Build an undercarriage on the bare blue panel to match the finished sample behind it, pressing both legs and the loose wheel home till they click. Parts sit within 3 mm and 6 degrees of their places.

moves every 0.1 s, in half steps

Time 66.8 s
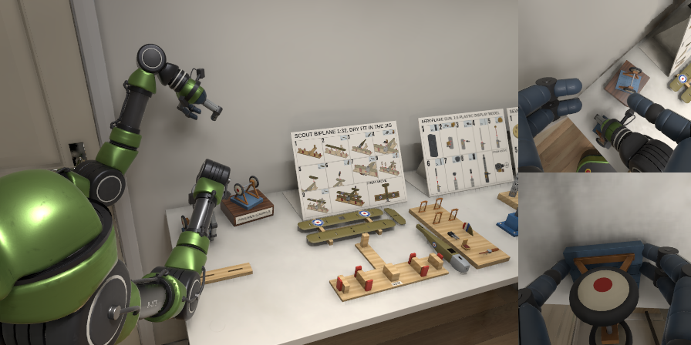C528 R461679482493600495548499412078t500452645i512547646m488547646e459651389 L465597511528582550588500452045t500532629i512469631m488469630e403618448

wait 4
R500498497
hold
R502500496
hold
hold
hold
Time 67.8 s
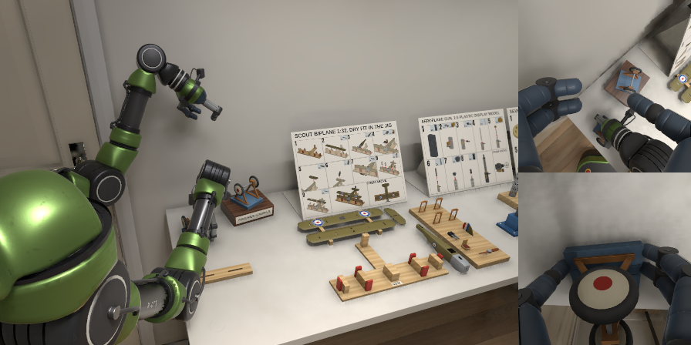C528 R461679482493600495548499412081t500451645i512548646m488548647e459651388 L465597511528582550588500452045t500532629i512469631m488469630e403618448

Rt500514499i500488499m500488499 L500498497
Rt500501500i500500501m500500501
Rt500499500i500502500m500502500
Rt500498500i500503500m500503500
Rt500497500i500503500m500503500
Rt500492500i500507500m500507500
Rt500490500i500509500m500508500
Rt500493500i500509500 L499498496
Ri500505500
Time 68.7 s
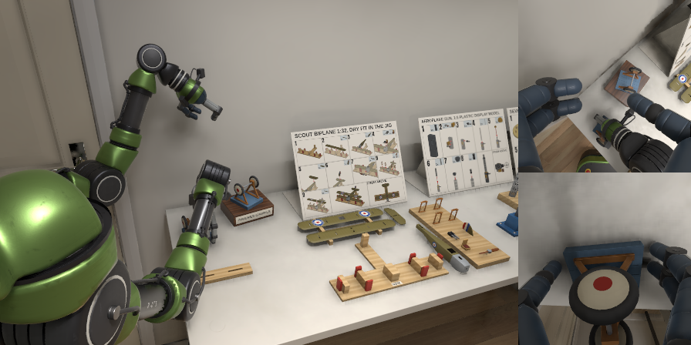C528 R461679482493600495548499412100t500441645i512559647m488557647e459651388 L465597511528582550588500452045t500532629i512469631m488469630e403618448

Ri500501500
R502488499i500499500
R500472497
R502444499
R499416498
R496392493502500496500
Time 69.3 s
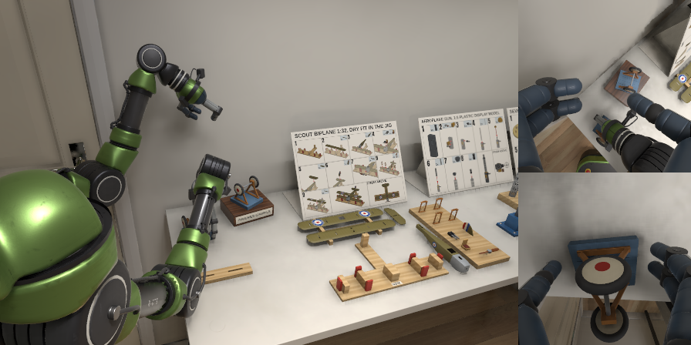C528 R462673482493600495548499412101t500441645i512559647m488558647e460650390 L465597511528582550588500452045t500532629i512469631m488469630e403618447

R490380482507500489500
R483382467512500477500
R473398449519500466500
R470422442520500462500
R472446448519500466500
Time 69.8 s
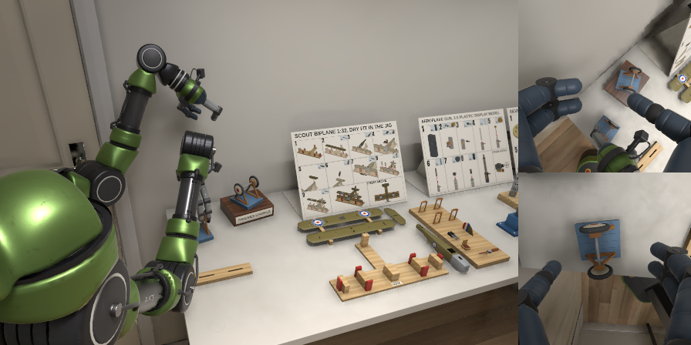C528 R459652476507600504548500413101t500441645i512559647m488558647e455650391 L465597511528582550588500452045t500532629i512469631m488469630e403618448

R481466461514500476500
R489482478
hold
hold
hold
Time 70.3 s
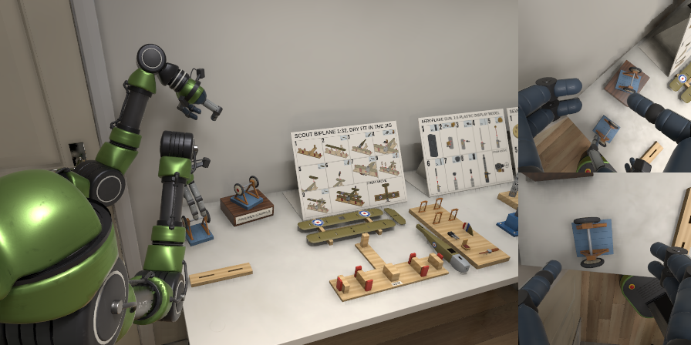C528 R456648472518598510548500412101t500441645i512559647m488558647e451653388 L465597511528582550588500452045t500532629i512469631m488469630e403618448

hold
hold
hold
hold
hold
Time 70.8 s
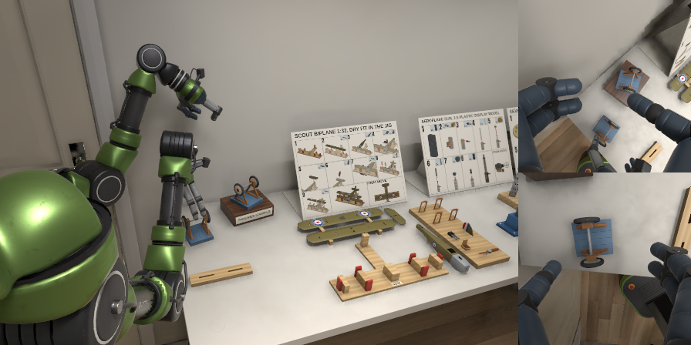C528 R456648472518598510548500413101t500441645i512559647m488558647e451653388 L465597511528582550588500452045t500532629i512469631m488469630e403618448

hold
hold
hold
hold
hold
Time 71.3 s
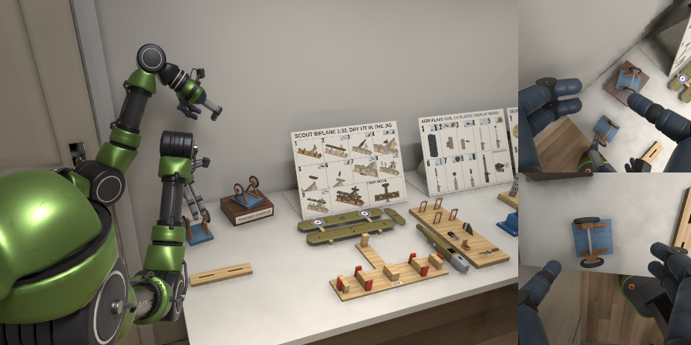C528 R456648472518598510548500412101t500441645i512559647m488558647e451653388 L465597511528582550588500452045t500532629i512469631m488469630e403618448

done
